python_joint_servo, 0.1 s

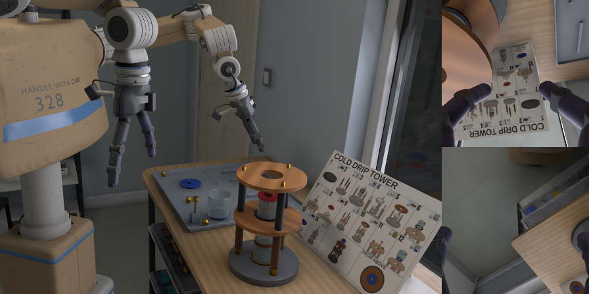R joints 125 22 -103 104 -83 31 80, 365 -184 410, 0 0 -100, 0 100 0, 126, tips 0 -74 146, 0 74 147. L joints 110 29 -111 96 -77 -10 92, 506 289 321, 39 18 -90, -44 90 -1, 49, tips 0 33 146, 0 -33 147. Torso joints 663. Base. Camera 694 -810 687, -25 91 -33, 96 27 5
right.servo_j([2.184, 0.389, -1.793, 1.814, -1.457, 0.549, 1.393])
right.gripper.move(0.126)
right.move_thumb(0.000, -0.074, 0.146)
right.move_index(0.000, 0.074, 0.147)
left.servo_j([1.922, 0.503, -1.939, 1.675, -1.348, -0.166, 1.604])
left.gripper.move(0.049)
left.move_thumb(0.000, 0.033, 0.146)
left.move_index(0.000, -0.033, 0.147)
torso.move(0.663)
base.move(0.000, 0.000, 0.000)

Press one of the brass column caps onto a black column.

right.servo_j([2.184, 0.388, -1.793, 1.811, -1.457, 0.549, 1.392])
left.servo_j([1.937, 0.553, -2.092, 1.802, -1.281, -0.203, 1.806])
left.gripper.move(0.037)
left.move_thumb(0.000, 0.025, 0.144)
left.move_index(0.000, -0.021, 0.144)
